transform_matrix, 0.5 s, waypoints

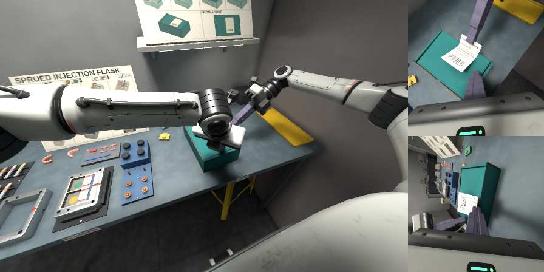R 498 -296 901, -3 77 -64, 3 -64 -77, 0. L 421 -214 890, 33 -34 -88, -72 -70 0, 0. Base. Head -22 44. Camera 145 -31 1256, 67 -27 -69, -38 -93 0
right matrix: 0.999 0.027 -0.032 0.498 0.042 -0.639 0.768 -0.296 0.000 -0.769 -0.639 0.901; gripper: 0.000
left matrix: 0.614 -0.717 0.330 0.421 -0.631 -0.697 -0.340 -0.214 0.474 0.000 -0.881 0.890; gripper: 0.000
base: 0.000 0.000 0.000
head: -0.389 0.766

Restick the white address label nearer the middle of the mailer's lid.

right matrix: 0.999 0.028 -0.032 0.498 0.043 -0.643 0.765 -0.290 0.000 -0.766 -0.643 0.912
left matrix: 0.615 -0.718 0.326 0.421 -0.634 -0.696 -0.337 -0.214 0.469 0.001 -0.883 0.885
